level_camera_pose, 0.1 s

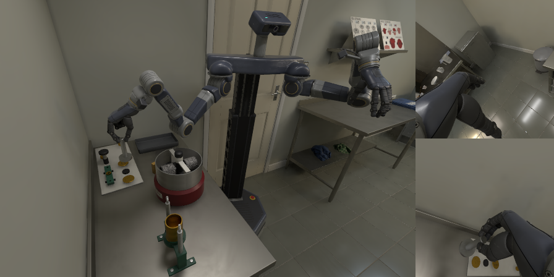R -305 375 639, -6 100 -1, -98 -6 -21, 10, tips 16 34 124, 23 60 125, 6 59 125, -10 43 56, -22 42 51. L 579 236 688, 0 100 0, -12 0 99, 96, tips 15 12 123, 21 -106 124, 4 -106 125, -13 -107 122, -28 -104 102. Base. Camera 734, 2 49 87, 100 -4 0
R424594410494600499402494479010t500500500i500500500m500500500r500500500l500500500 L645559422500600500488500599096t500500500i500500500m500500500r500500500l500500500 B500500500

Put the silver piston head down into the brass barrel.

R433593400495600499403494476000t501516494i499493497m499492496r500499500
